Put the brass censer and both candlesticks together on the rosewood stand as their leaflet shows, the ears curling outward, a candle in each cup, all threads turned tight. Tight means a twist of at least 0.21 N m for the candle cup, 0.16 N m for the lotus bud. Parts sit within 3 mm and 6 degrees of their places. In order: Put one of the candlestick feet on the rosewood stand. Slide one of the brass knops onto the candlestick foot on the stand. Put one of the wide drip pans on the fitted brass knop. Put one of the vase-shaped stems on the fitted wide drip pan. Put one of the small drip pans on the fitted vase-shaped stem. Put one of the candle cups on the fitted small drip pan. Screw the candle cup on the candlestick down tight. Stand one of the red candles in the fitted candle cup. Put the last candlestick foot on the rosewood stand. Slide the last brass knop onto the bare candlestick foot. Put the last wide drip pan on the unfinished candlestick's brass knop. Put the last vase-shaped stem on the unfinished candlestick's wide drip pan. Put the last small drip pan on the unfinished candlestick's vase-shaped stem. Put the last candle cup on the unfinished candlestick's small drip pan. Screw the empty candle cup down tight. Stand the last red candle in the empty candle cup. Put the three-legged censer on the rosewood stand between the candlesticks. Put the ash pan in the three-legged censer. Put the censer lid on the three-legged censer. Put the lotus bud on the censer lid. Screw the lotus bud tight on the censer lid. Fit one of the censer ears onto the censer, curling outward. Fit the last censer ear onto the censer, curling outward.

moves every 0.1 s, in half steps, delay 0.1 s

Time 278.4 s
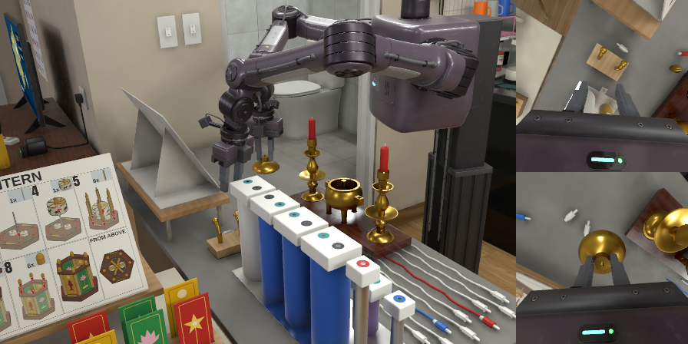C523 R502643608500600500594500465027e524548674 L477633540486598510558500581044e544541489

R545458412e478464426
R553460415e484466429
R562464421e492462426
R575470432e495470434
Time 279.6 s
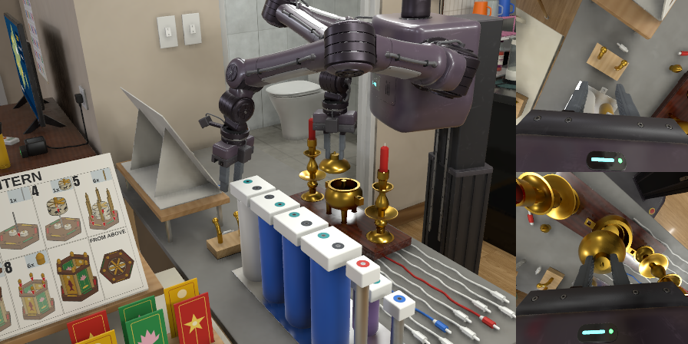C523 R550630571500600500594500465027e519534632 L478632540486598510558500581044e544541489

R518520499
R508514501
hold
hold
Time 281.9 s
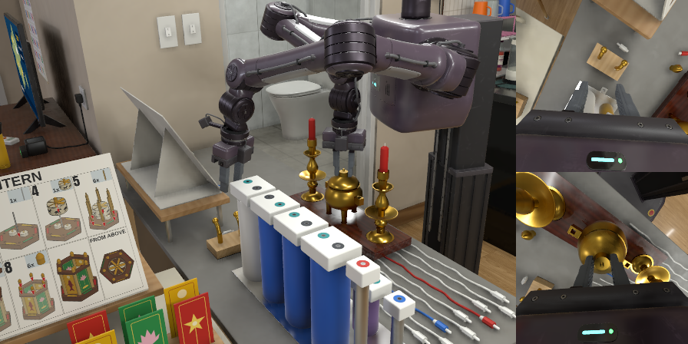C523 R555643571500600500594500465027e517542625 L477633540486598510558500581044e544541489

hold
hold
R502500502500500500515
hold
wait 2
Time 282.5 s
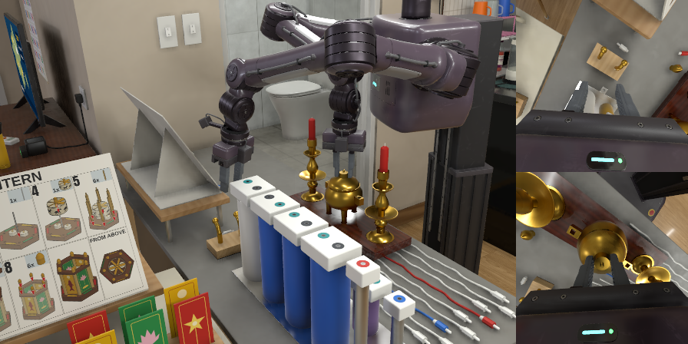C523 R555643571500600500594500465028e517542625 L478632540486598510558500581044e544541489

hold
R502500502
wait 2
R502476502
R502454500500500502508
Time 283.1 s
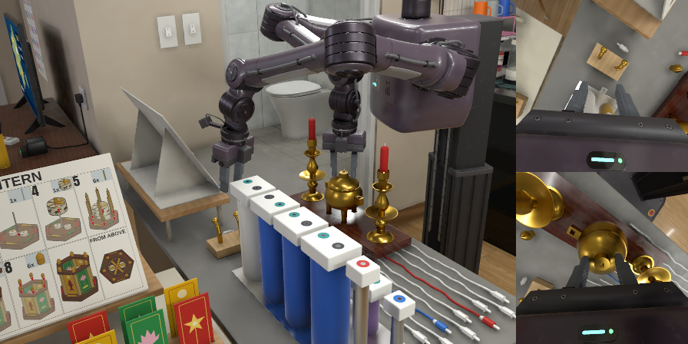C523 R555643571500600500594500465042e517542625 L478633540486598510558500581044e544541489

R496442496500494502500e510458519
R485442493500488500500
R468456482500478500500
R454474474500466500500
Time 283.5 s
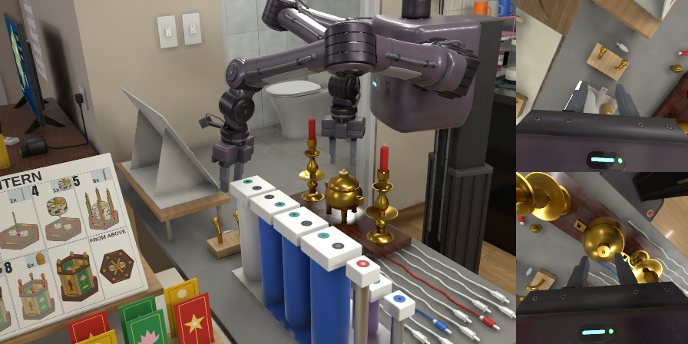C523 R553632570500600500595500469042e519535628 L478632540486598510558500581044e544541489

R439488465500454500500
R429498464500446500500
R424510474500438500500e505490494
R425520492500432500500e504492500
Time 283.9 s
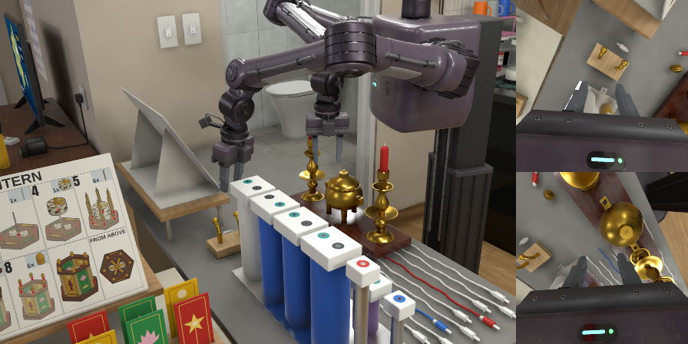C523 R540629563500600500600500502050e520532628 L477633540486598510558500581044e544541489

R433532517498430502500e499500514
R445542541498432502500e494504529
R455550560498434502500e493508539
R460554571500436500500e494510545
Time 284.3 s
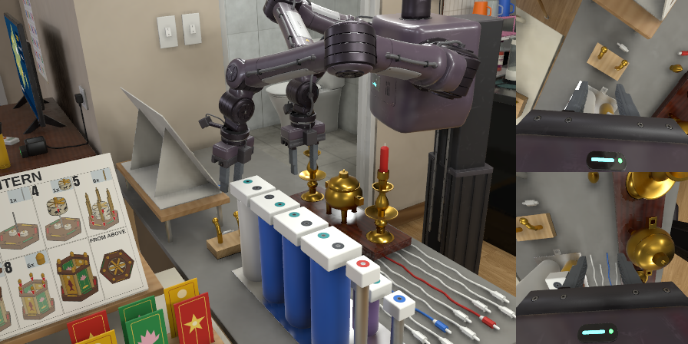C523 R525636565500600500586500551050e520531631 L477632540486598510558500581044e544541489

R462558577500434500500e496512544
R462560577500432500500e495516541
R462560577500434502500e494524545
R464558573498438502500e490544555
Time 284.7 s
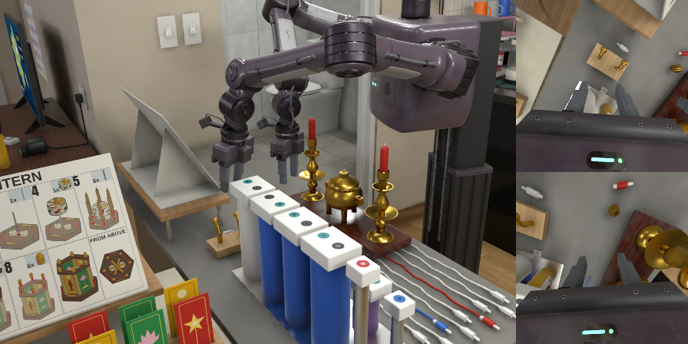C523 R516649581501600500551500586050e519534641 L477633540486598510558500581044e544541489

R471556561500448500500e488558553
R480552546500462500500e489564541
R488548525500478502500e490562527
R497540510500490502500e493552513
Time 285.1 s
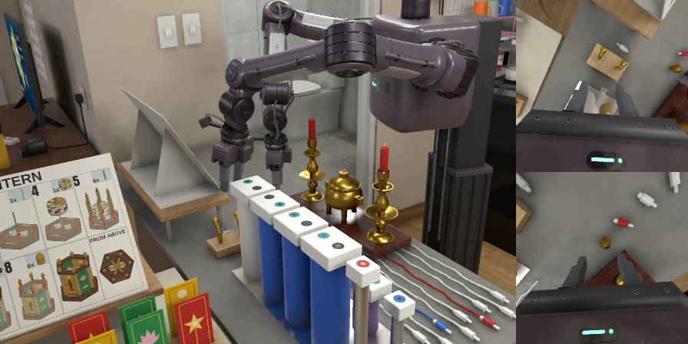C523 R509662594501600500514500599050e517545652 L477632540486598510558500581044e544541489

R502524502e496532502 Le497498508
R502506500
hold
hold
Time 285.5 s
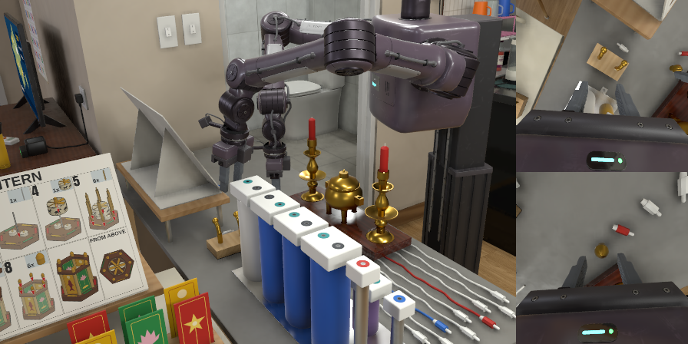C523 R508667596500600500510500600050e516552654 L477632540486598510558500581044e544540490

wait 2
R502498498
hold
R502498498
hold
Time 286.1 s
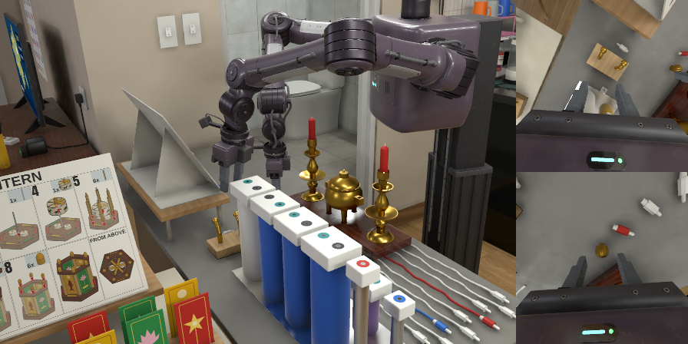C523 R508667595500600500510500600050e516552654 L477632540486598510558500581044e544540490

hold
hold
R502510500e498520502
R502526502e496540506
R502540502e496556506
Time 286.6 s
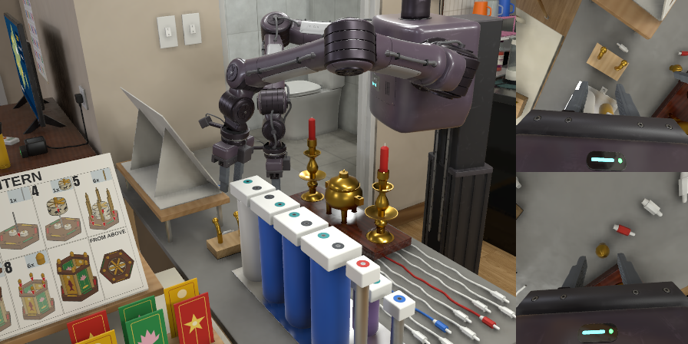C523 R508668595500600499510501600050e516553654 L478633540486598510558500581044e544540490

R502548502e496556500
R504542502e498540494 Le496508504
R502526500500500502460e497520490
R502512500500500500460e500514494
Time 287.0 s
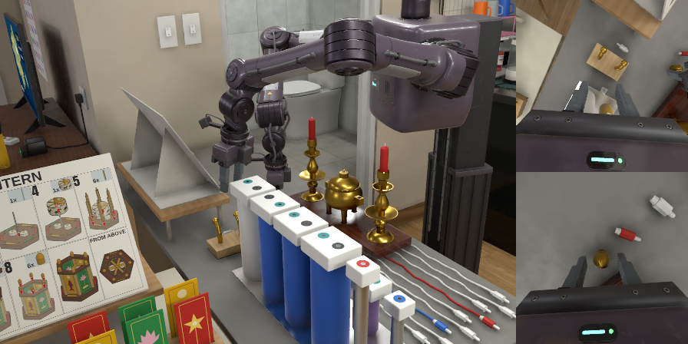C523 R508678595501600500510500600050e515563655 L477633540486598510558500581044e544540490

R502506500500500500460e500508500
hold
R502502502500500500460
R502498500500500500472
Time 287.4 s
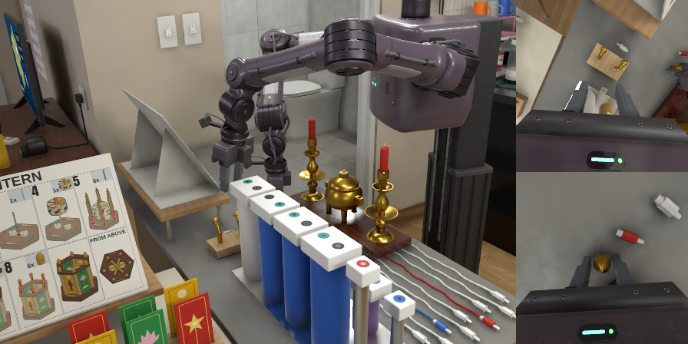C523 R508680595500600500510500600028e515565654 L478632540486598510558500581044e544540489

hold
hold
hold
R502478500
R504454498500494500500
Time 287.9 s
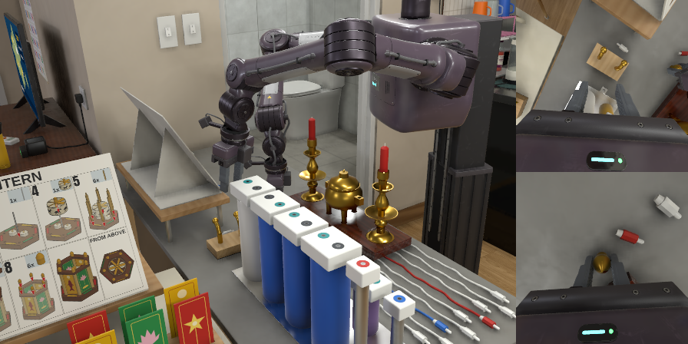C523 R508679595500600500510500600027e515565654 L477633540486598510558500581044e544540489

R511428493500478500500
R525412490500458500500
R537408483500434500500
R544412478502416500500e505434486
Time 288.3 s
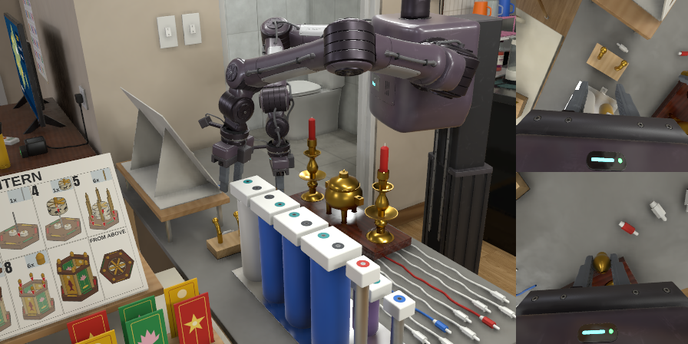C523 R512663594500600499486501599027e516556657 L477632540486598510558500581044e544540489

R548416474502408500500e506430479
R548418474500406500500e512434477
R548418474500406500500
R550420474500406500500
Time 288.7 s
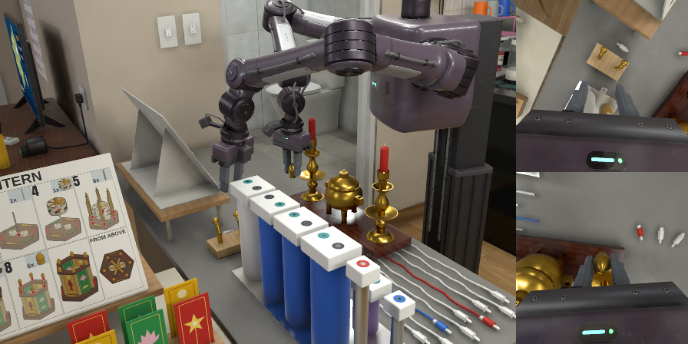C523 R522645588500600500425500567027e518541653 L477633540486598510558500581044e544540489

R554428474500408498500
R558440471502410498500
R563456465500408500500e515456457
R571470462500408500500
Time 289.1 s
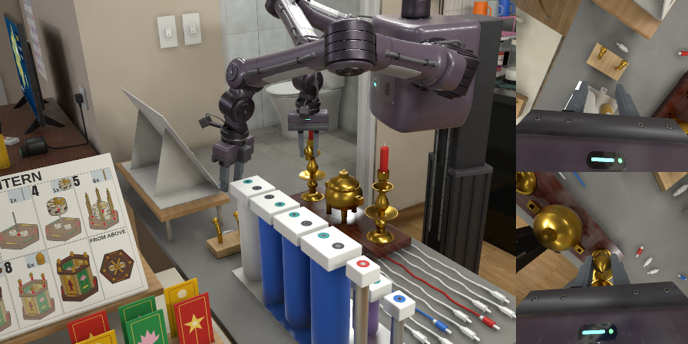C523 R534630582500600500400500502027e522530649 L478632540486598510558500581044e544540490

R577482460500410500500
R577492460500416500500
R566500467500430500500
R548506476500448498500
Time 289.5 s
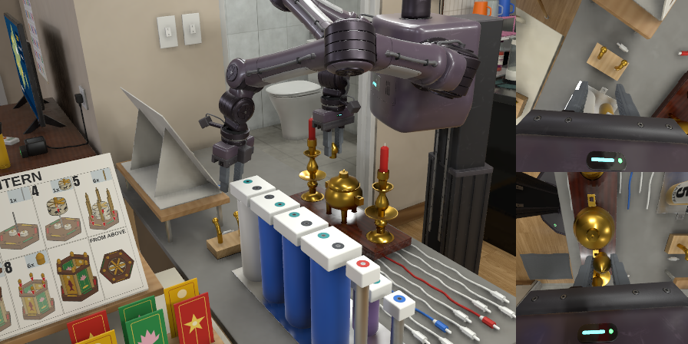C523 R550627574499600501420500440027e524523635 L478632540486598510558500581044e544540490

R529516486500468498500
R515522493500484500500
R508516499
hold
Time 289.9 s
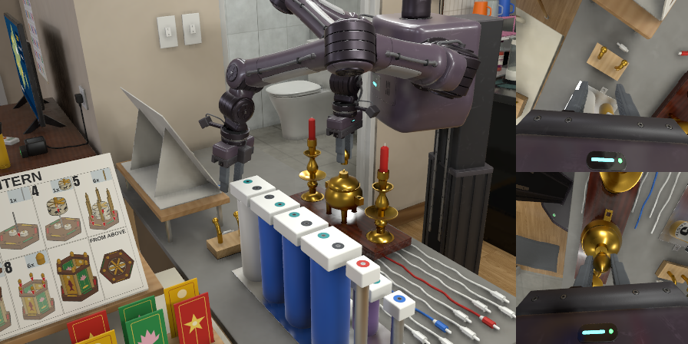C523 R555631570500600501435501424027e524524626 L477633540486598510558500581044e544540490

R502498502
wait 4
R502498504
hold
hold
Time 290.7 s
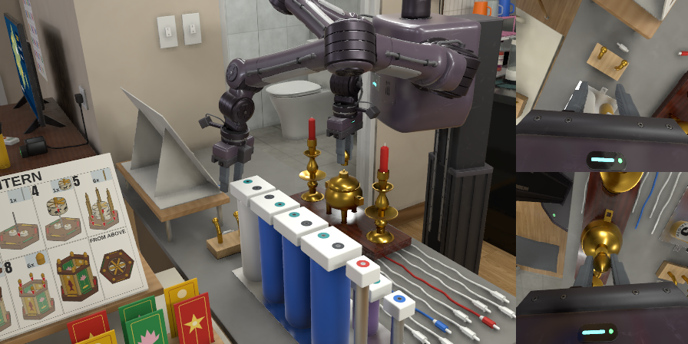C523 R555632571500600501435500424027e524524626 L477633540486598510558500581044e544540490

hold
R500504502
R498510502
R500518502
R502520502
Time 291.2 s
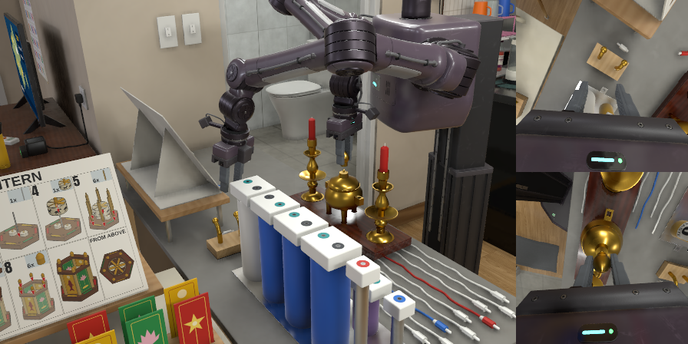C523 R555633571500600501435500424027e524525626 L478632540486598510558500581044e544540490

R502518502498500500500e498506496
R502512502
hold
R502500502
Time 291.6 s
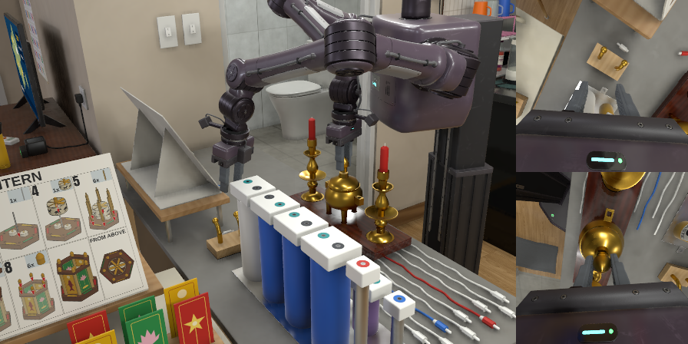C523 R555637571500600500435500424027e523526624 L478633540486598510558500581044e544540490

hold
hold
R502500502500546500500
R502500502500592500500
R502500502500606500500
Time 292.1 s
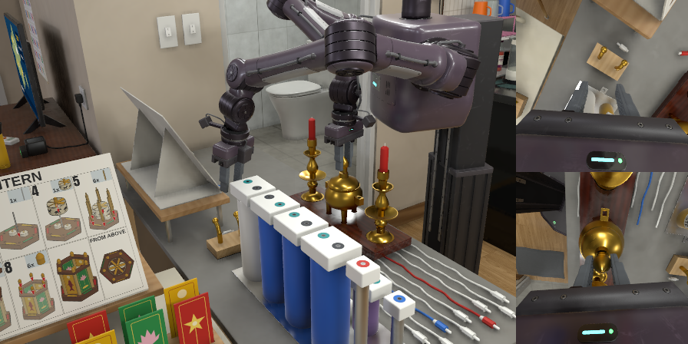C523 R555637571500600500419500442027e523527624 L478632540486598510558500581044e544540490

R502500502500608500500
R502500502500608500500e489524507
R502500502500608500500
R502500502500608500500
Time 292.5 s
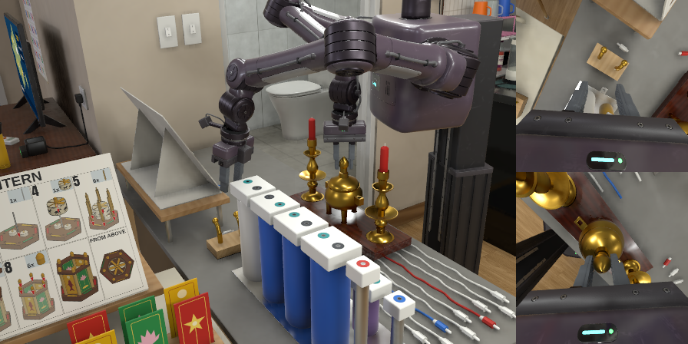C523 R555637571500600500402500520027e520533626 L477632540486598510558500581044e544540490

R502500502500608500500e491522507
R502500502500608500500
R502502502500608500500
R502502502500608500500e496514502
